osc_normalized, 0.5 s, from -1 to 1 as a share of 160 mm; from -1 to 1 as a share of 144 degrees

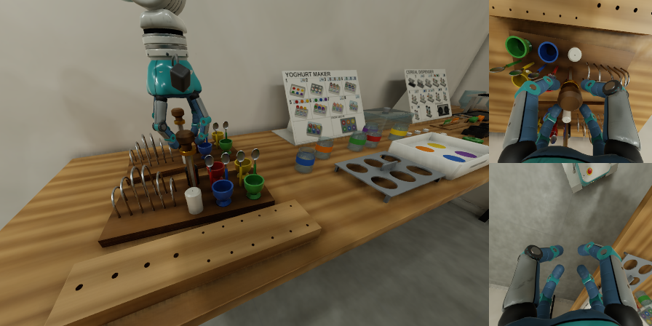R 387 -309 191, 1 -1 -100, 94 35 1, 34, tips 0 -23 123, 24 0 123, 0 24 123, -23 0 123. L 391 267 165, 1 0 -100, -99 -10 -1, 46, tips 0 29 123, 30 0 123, 0 -30 123, -30 0 123. Base. Head 24 30. Camera 159 37 283, 79 35 -50, 41 -91 0

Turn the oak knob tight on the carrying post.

[0.000, 0.000, 0.000, 0.000, 0.000, 0.000, 0.46, 0.000, 0.000, 0.000, 0.000, 0.000, 0.000, 0.000, 0.000, 0.000, 0.000, 0.000, 0.000, -0.003, 0.003, 0.067, 0.000, 0.000, 0.004, 0.20, 0.000, 0.010, 0.000, 0.000, 0.000, 0.000, 0.000, 0.000, 0.000, 0.000, 0.000, 0.000, 0.000, 0.000, 0.000, 0.000, 0.000]
